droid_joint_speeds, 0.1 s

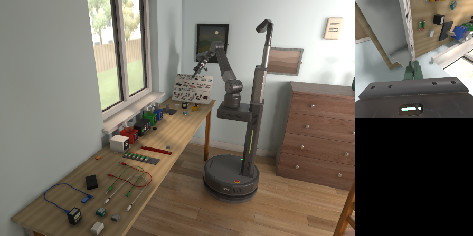R joints 46 51 54 37 81 -49, 550 -386 249, 39 46 -80, -3 87 49, 3. Torso joints 520. Base. Camera -171 2071 870, 32 -86 -40, -94 -35 1

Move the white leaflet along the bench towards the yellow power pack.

[0.01, 0.03, -0.02, 0.00, 0.00, -0.02, 0.99, 0.000, 0.000, 0.000, 0.00]
